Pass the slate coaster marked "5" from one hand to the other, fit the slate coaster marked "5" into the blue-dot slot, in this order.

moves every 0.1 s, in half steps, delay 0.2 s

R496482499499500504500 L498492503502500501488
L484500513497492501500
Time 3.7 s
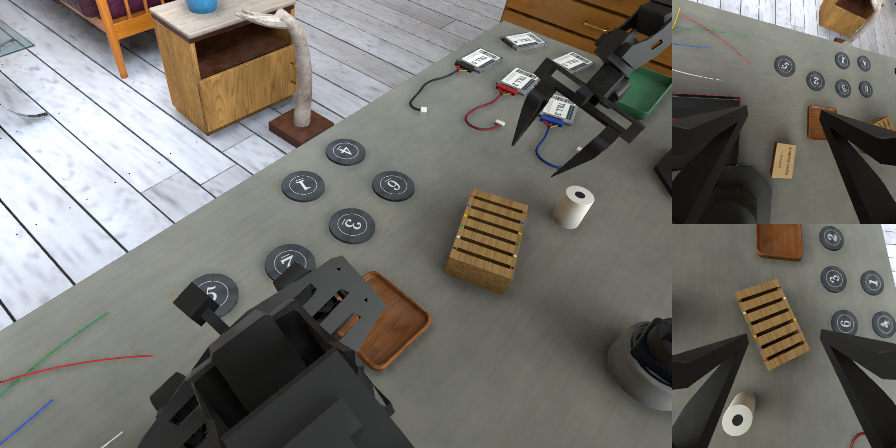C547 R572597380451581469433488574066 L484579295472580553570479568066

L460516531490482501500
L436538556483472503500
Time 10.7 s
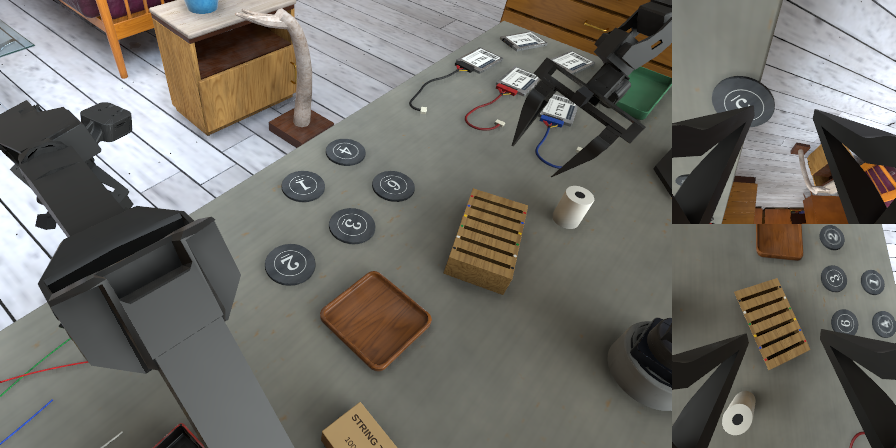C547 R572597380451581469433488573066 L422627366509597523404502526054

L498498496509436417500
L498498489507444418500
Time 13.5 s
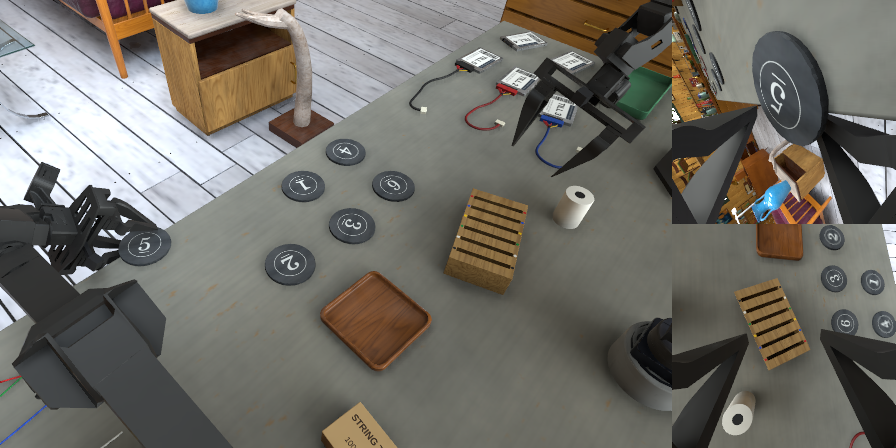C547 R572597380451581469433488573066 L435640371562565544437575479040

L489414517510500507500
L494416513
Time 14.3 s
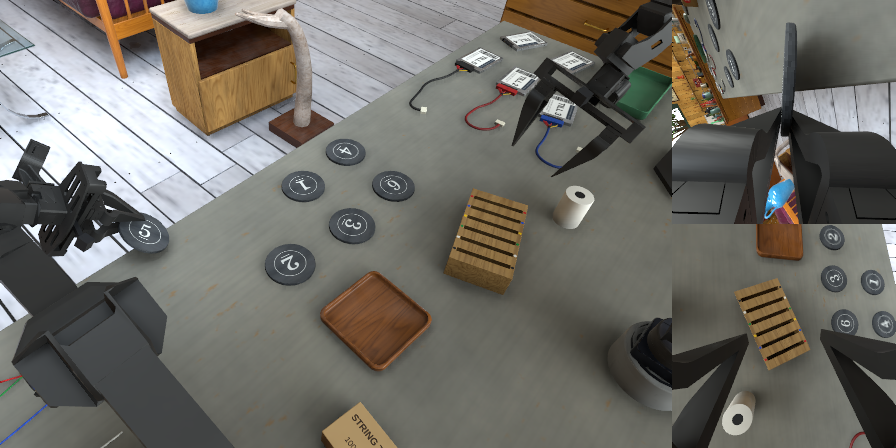C547 R572597380451581469433488573066 L435630372562564544437575480004

L499396497508498510500
L509410487506500506500
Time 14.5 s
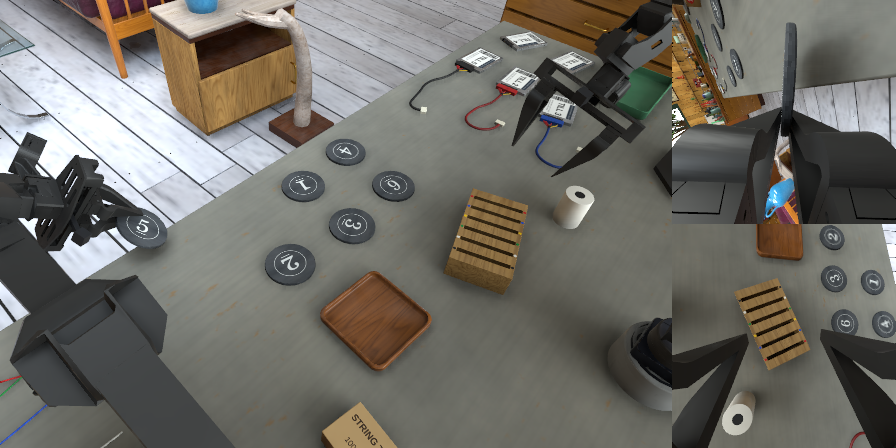C547 R572597380451581469433488573066 L434625373561565546436574480004

L509426487504500505500
L503440492
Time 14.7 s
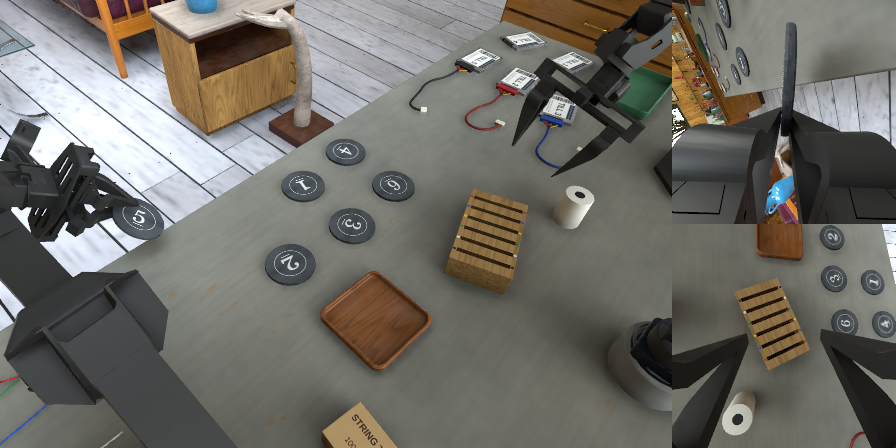C547 R572597380451581469433488573066 L435622372561565545436574480004

hold
hold
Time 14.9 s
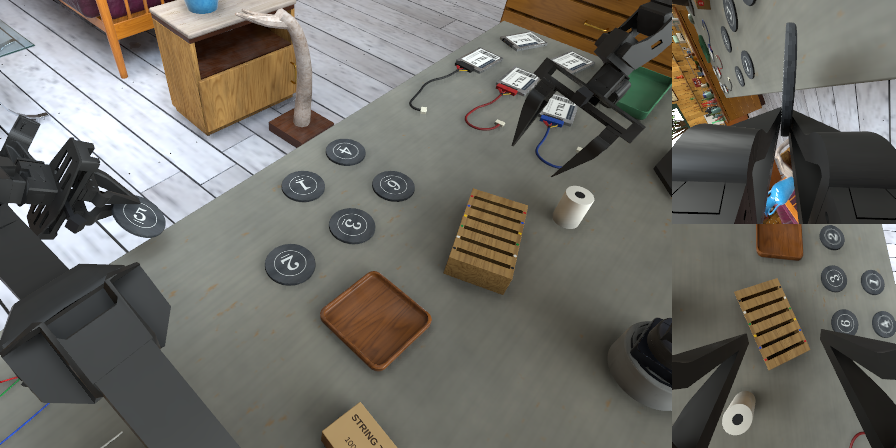C547 R572597380451581469433488573066 L436621371561565544436574479004

R493466493510486514474 L525440517500498500500
R491452489523470523500 L559426530491494492500
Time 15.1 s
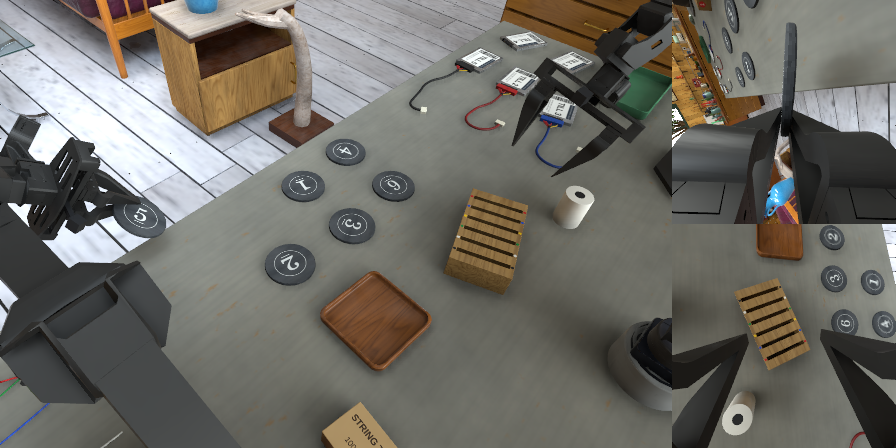C547 R572597380451581469433488573066 L436621370562565544437574479004

R486440481539452531500 L602414549481492485500
R485430476549442535500 L636408562476494482500
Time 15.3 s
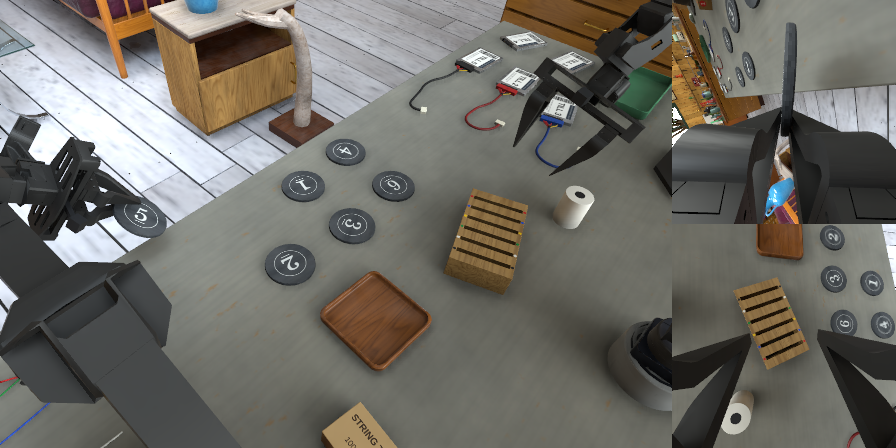C547 R572596380451582471428480566047 L439619371563565543441575472004

R485428476555436537500 L656406566471496478500
R486428478558434536500 L663408558468494479500
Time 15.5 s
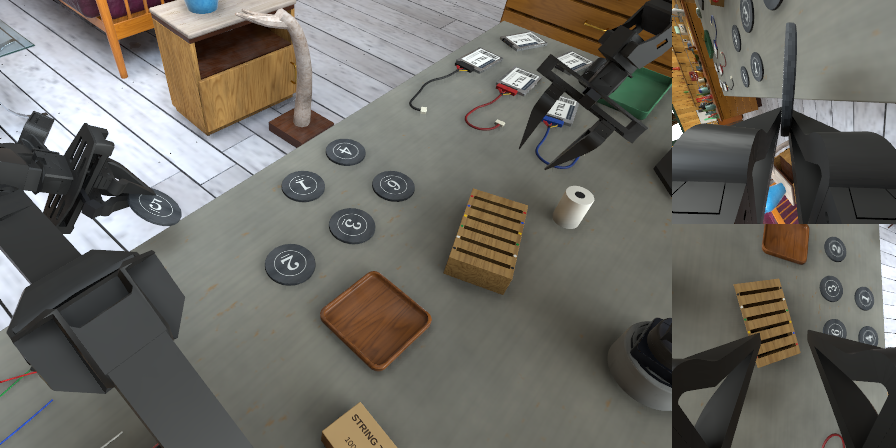C547 R571594379449582473422469554040 L447617375565565540445576465004

R484436480559434534500 L662410546466492479500
R483444479561434531500 L661414536465492481500
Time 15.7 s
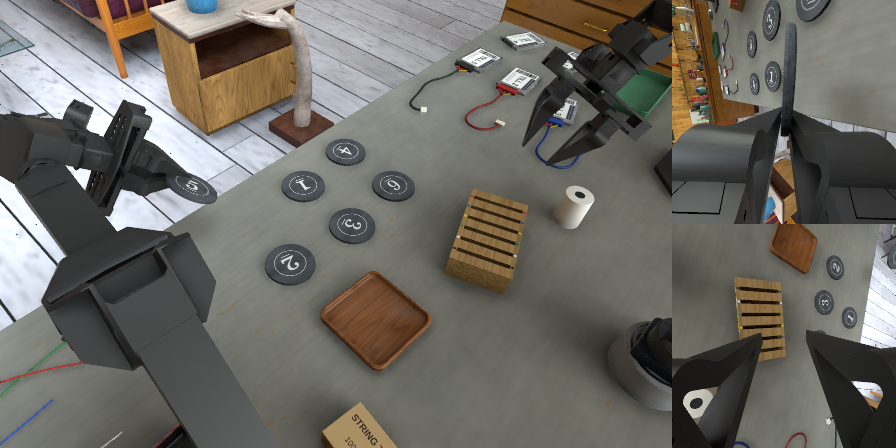C547 R571591377448582477416456532040 L460613380569564533452575455004

R483448479562436529500 L664418525462492482500
R483450479563436528500 L665422516458492484500
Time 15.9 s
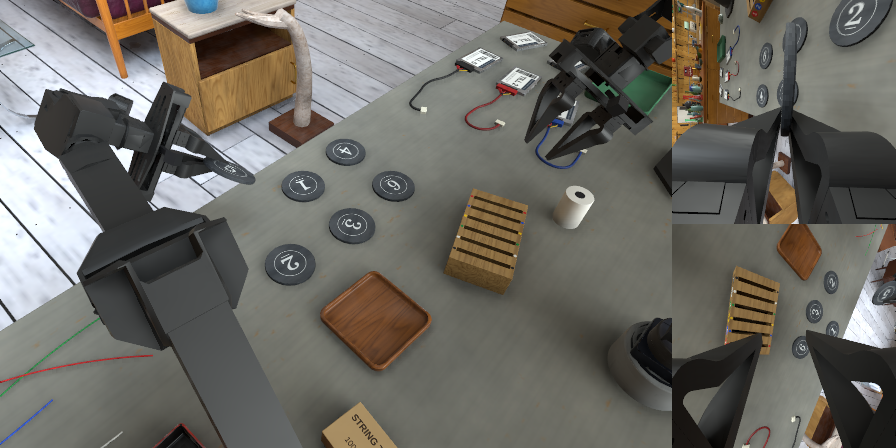C547 R570588376446582481416446508040 L472610383572564527458571444004

R483452482566436527500 L669426507455492484500
R485452483567436526500 L673430497453492488500
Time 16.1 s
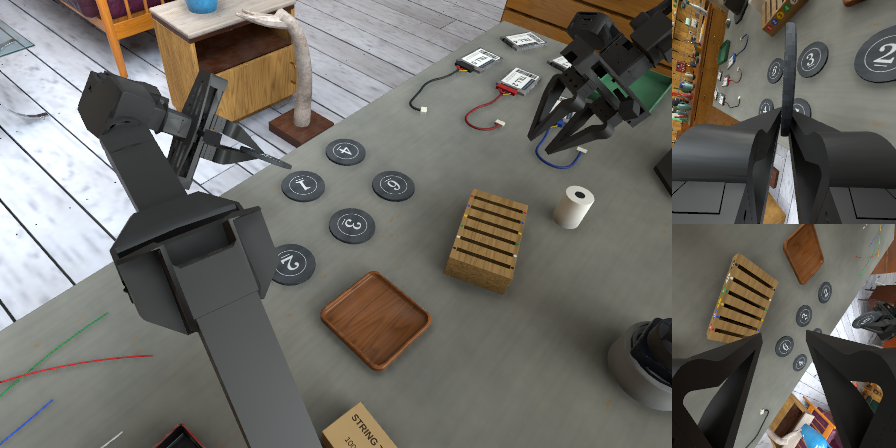C547 R569585375443581487422442476040 L488607384576563518465562430004

R487454484568438524500 L671436485450494488500
R489454483568438521500 L672442473446494491500
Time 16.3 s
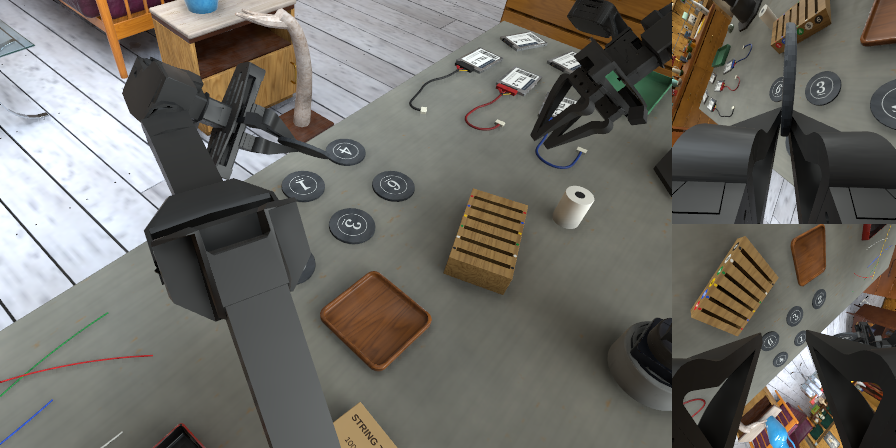C547 R568584374441580491429443458040 L498605384577562512468554422004

R491456482568440521500 L670448462445494492500
R488456482569442519500 L664452453445494497500
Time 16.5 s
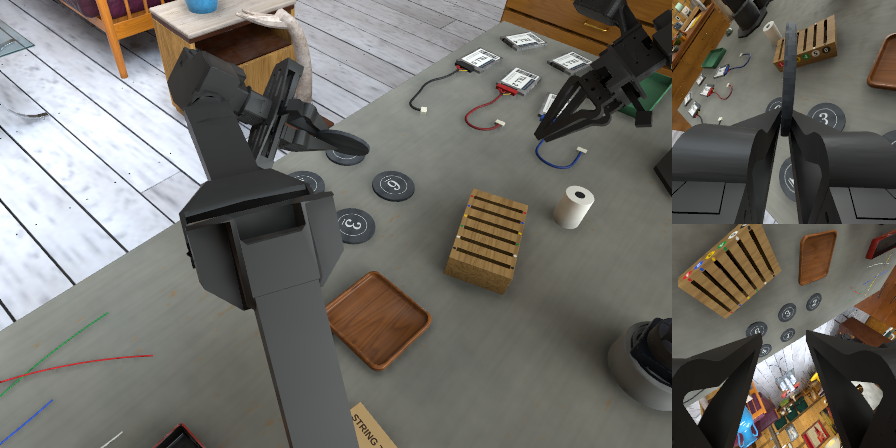C547 R568582373439579496441451436040 L512604383579562503472541413004

R482464483564446519500 L653454448445494499500
R473474487557454516500 L640456445448494502500
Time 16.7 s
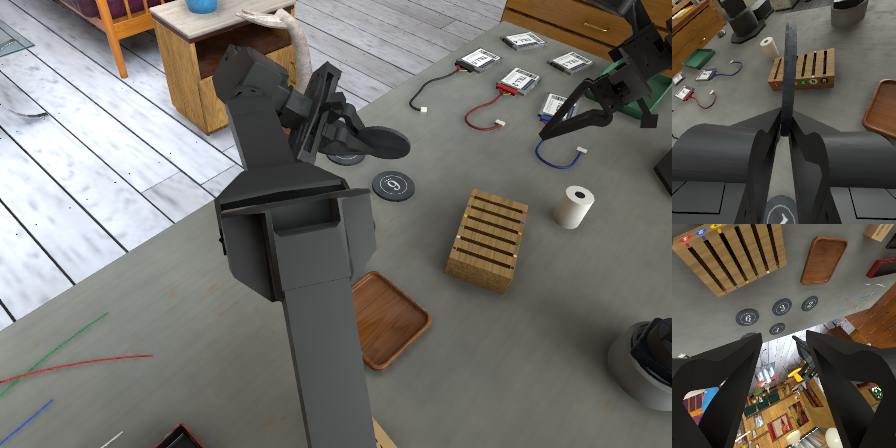C547 R567580372436577501455463419040 L525603379580560494474524406004

R462490496536472514500 L618458449456496502500
R452502504 L594460457467496502500
